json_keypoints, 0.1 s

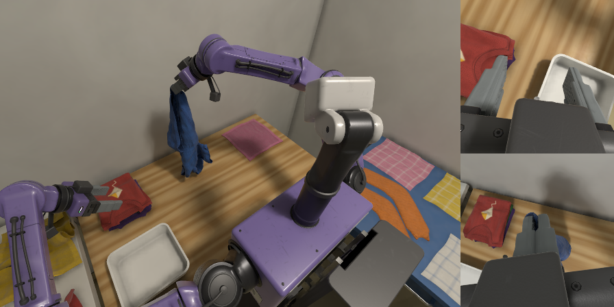R 571 51 484, 67 32 -67, 42 -91 0, 4. L 456 374 283, 14 -63 -76, -98 -22 1, 66. Base. Camera -42 302 865, 54 -42 -73, -60 -80 1
{"right": {"points": [490.9, 13.0, 564.5, 566.3, 61.9, 484.1, 576.7, 39.7, 484.0]}, "left": {"points": [439.4, 449.5, 374.2, 413.9, 364.1, 283.0, 497.9, 382.9, 282.6]}, "base": [0.0, 0.0, 0.000]}

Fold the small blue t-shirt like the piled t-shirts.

{"right": {"points": [484.0, 23.0, 534.0, 556.6, 70.3, 450.3, 566.3, 50.2, 450.2]}, "left": {"points": [432.1, 444.4, 378.2, 411.1, 363.0, 282.3, 493.5, 387.7, 281.9]}, "base": [0.1, 0.0, 0.000]}
